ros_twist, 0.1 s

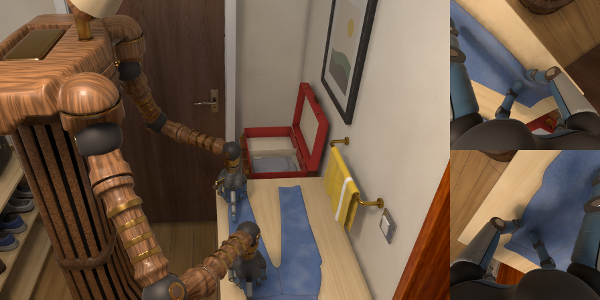R 501 -241 79, 1 0 -100, 100 -1 1, 19, tips 0 -16 179, 146 0 157, 0 23 178, -146 0 157. L 478 230 79, 0 0 -100, -100 2 0, 18, tips 0 18 179, 146 0 158, 0 -20 179, -146 0 157. Base. Camera 381 -1128 1341, 4 81 -58, 100 -5 -1

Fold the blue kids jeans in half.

right_twist: {linear: {x: 0.012, y: 0.007, z: 0.009}, angular: {x: 0.00, y: 0.00, z: 0.00}}
right_gripper: {position: 0.018}
right_thumb: {thumb_x: 0.000, thumb_y: 0.014, thumb_z: 0.000}
right_index: {index_x: 0.000, index_y: 0.000, index_z: 0.000}
right_middle: {middle_x: 0.000, middle_y: 0.000, middle_z: 0.000}
right_ring: {ring_x: 0.000, ring_y: 0.000, ring_z: 0.000}
left_twist: {linear: {x: 0.011, y: -0.001, z: -0.003}, angular: {x: 0.00, y: 0.00, z: 0.00}}
left_gripper: {position: 0.009}
left_thumb: {thumb_x: 0.000, thumb_y: -0.025, thumb_z: -0.009}
left_index: {index_x: 0.000, index_y: 0.000, index_z: 0.000}
left_middle: {middle_x: 0.010, middle_y: 0.023, middle_z: -0.005}
left_ring: {ring_x: 0.000, ring_y: 0.000, ring_z: 0.000}
cmd_vel: {linear: {x: 0.000, y: 0.000}, angular: {z: 0.00}}
